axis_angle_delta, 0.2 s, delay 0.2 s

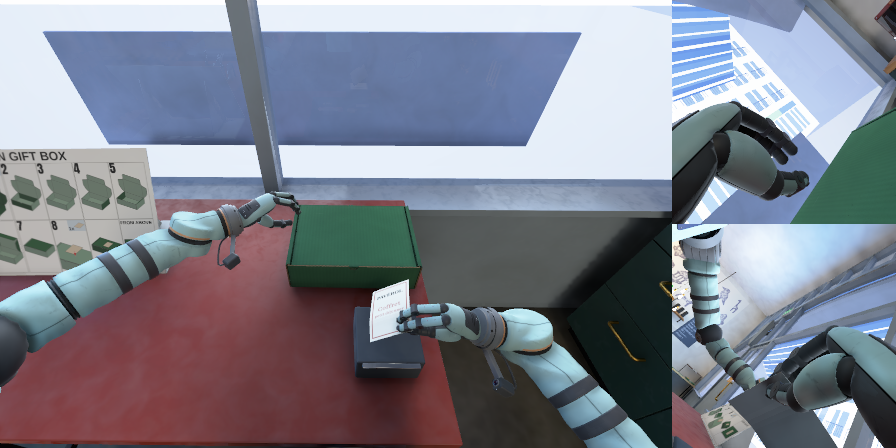R 351 -110 959, 8 93 -37, 3 37 93, 0, tips 13 36 104, 18 44 105, 3 44 105. L 603 96 966, 38 -62 -68, -44 53 -73, 18, tips 13 -24 105, 18 -54 106, 4 -55 106. Base. Head 0 39. Camera 126 0 1408, 72 0 -70, 0 -100 0

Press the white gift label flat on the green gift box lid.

right position: 5.1 0.9 0.9; rotation: -0.97 0.23 0.08 2.9; gripper: 0.0; thumb: 0.2 1.5 -0.7; index: -0.1 -1.1 -0.5; middle: 0.1 -0.6 -0.3
left position: 0.5 -1.1 0.3; rotation: 0.87 0.43 -0.27 6.9; gripper: 1.1; thumb: 0.0 -0.5 -0.1; index: 0.0 0.5 -0.1; middle: 0.0 0.4 -0.1
base: 0.0 0.0 0.0
head: 0.0 -0.1
